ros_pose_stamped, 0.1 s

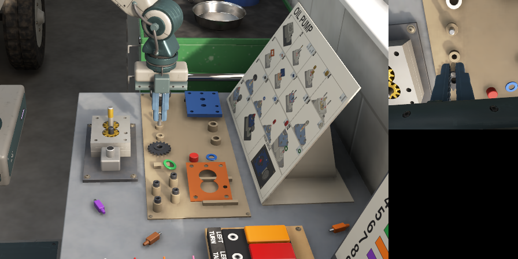R 518 -144 64, 0 0 -100, 100 -1 0, 7. Base. Camera 431 -1311 766, 12 84 -53, 99 -11 5
pose: {position: {x: 0.5176, y: -0.1443, z: 0.0642}, orientation: {x: 0.710, y: 0.704, z: -0.001, w: 0.002}}
gripper: {position: 0.0066}
base: {forward: 0.0000, left: 0.0000, turn_left: 0.000}

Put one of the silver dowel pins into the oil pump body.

pose: {position: {x: 0.4990, y: -0.1530, z: 0.0771}, orientation: {x: 0.710, y: 0.704, z: -0.001, w: 0.001}}
gripper: {position: 0.0004}
